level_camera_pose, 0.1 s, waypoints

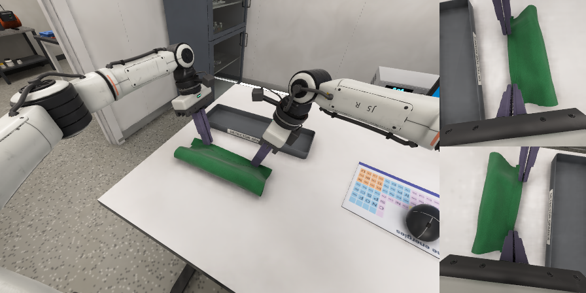R 108 413 397, -26 96 14, 51 1 86, 2. L -40 412 493, 25 96 -15, -51 0 -86, 4. Base. Camera 438, 0 67 75, 100 0 0
R527603349474596514551501586002 L490603373525596485449500414004 B500500500

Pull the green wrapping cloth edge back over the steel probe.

R527604349475596515551500586016 L490603373525596484448500414011
